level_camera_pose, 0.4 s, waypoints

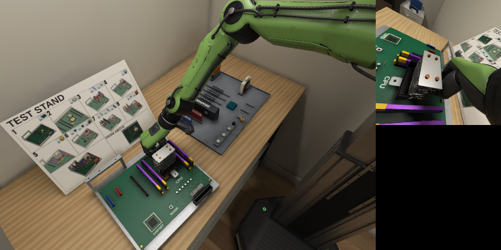R -119 673 410, -1 100 -1, -91 -2 -41, 5, tips 13 32 125, 16 59 126, 7 45 70, -10 42 62. Base. Camera 730, 0 78 63, 100 0 0
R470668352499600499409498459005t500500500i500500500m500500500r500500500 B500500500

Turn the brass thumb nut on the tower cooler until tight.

R470668352499600499409498459011t503496500i500505500m500500499
